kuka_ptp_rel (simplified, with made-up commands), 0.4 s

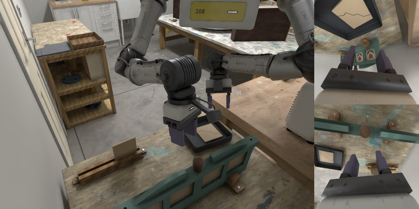R joints 47 12 -45 87 39 -101 164, 580 -54 1063, 17 13 -98, 88 -47 9, 46. L joints 69 10 -127 129 28 -104 125, 293 53 971, 56 13 -82, 5 98 20, 56. Torso joints 509. Base. Camera 970 -24 1443, -79 -21 -58, -24 97 -2

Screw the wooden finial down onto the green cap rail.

R: PTP_REL {A1 -5.23, A2 7.37, A3 2.08, A4 11.12, A5 2.71, A6 5.12, A7 -7.94}
